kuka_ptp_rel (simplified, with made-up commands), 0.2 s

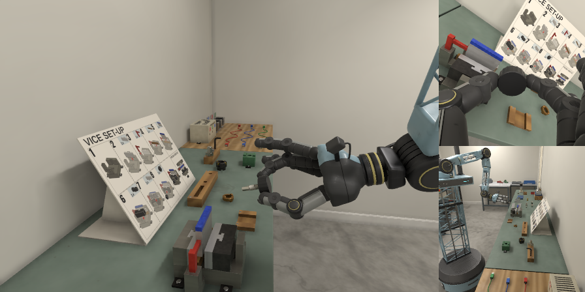R joints -96 73 -15 128 45 -75 82, 349 529 182, 77 57 -29, 62 -58 53, 34, tips 0 -29 176, 30 97 176, 0 28 178, -30 95 176. Torso joints 827. Base. Camera 22 910 401, 76 -59 -26, -61 -79 0

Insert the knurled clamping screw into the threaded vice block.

PTP_REL {A1 0.32, A2 5.54, A3 4.91, A4 -3.33, A5 4.73, A6 -11.36, A7 -3.26}
GRIP(19.5)
SET_torso({t1 1.3})
